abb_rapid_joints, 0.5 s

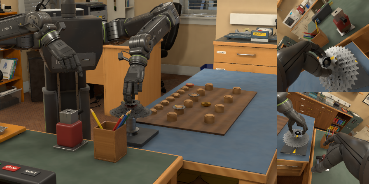R joints 98 43 -81 95 90 -64 37, 573 -91 247, -11 27 -96, 92 39 0, 48, tips 12 -2 105, 12 80 105, 5 37 62, -8 34 55, -18 32 50. L joints 113 32 -121 88 99 -37 19, 614 96 146, 0 0 -100, -81 58 0, 43, tips 13 -11 105, 20 -66 106, 5 -66 105, -9 -34 55, -18 -33 50. Torso joints 705. Base. Camera 1987 -366 557, -91 32 -26, 34 94 -1
T_ROB_R: MoveAbsJ [97.8,42.6,-81.4,94.6,90.3,-63.5,37.1], vmax, fine, tool0;
T_ROB_R: g_MoveTo 47.9;
T_ROB_R: Set_thumb [12.4,-2.1,104.8];
T_ROB_R: Set_index [12.4,80.2,105.3];
T_ROB_R: Set_middle [5.3,36.7,62.1];
T_ROB_R: Set_ring [-7.9,33.5,55.3];
T_ROB_R: Set_little [-17.6,32.5,49.8];
T_ROB_L: MoveAbsJ [113.1,31.9,-121.5,87.8,98.9,-37.2,18.8], vmax, fine, tool0;
T_ROB_L: g_MoveTo 42.6;
T_ROB_L: Set_thumb [12.9,-10.9,104.8];
T_ROB_L: Set_index [20.1,-66.2,105.7];
T_ROB_L: Set_middle [5.4,-65.9,105.2];
T_ROB_L: Set_ring [-8.5,-34.3,55.4];
T_ROB_L: Set_little [-18.4,-32.7,49.6];
Set_torso [705.2];
Set_base [0.0,0.0,0.0];

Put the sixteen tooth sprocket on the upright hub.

T_ROB_R: MoveAbsJ [97.8,42.5,-81.4,94.4,90.4,-63.5,36.9], vmax, fine, tool0;
T_ROB_R: Set_thumb [12.0,-1.8,104.7];
T_ROB_R: Set_index [12.4,79.6,105.2];
T_ROB_R: Set_middle [5.3,36.7,62.2];
T_ROB_R: Set_ring [-7.9,33.5,55.4];
T_ROB_R: Set_little [-17.4,32.5,49.2];
T_ROB_L: MoveAbsJ [112.9,31.8,-121.5,87.6,98.9,-37.1,18.7], vmax, fine, tool0;
T_ROB_L: g_MoveTo 30.3;
T_ROB_L: Set_thumb [14.1,-22.6,103.6];
T_ROB_L: Set_index [20.0,-65.7,105.7];
T_ROB_L: Set_middle [5.4,-65.8,105.3];
T_ROB_L: Set_ring [-8.5,-34.4,55.5];
T_ROB_L: Set_little [-18.2,-32.7,49.6];
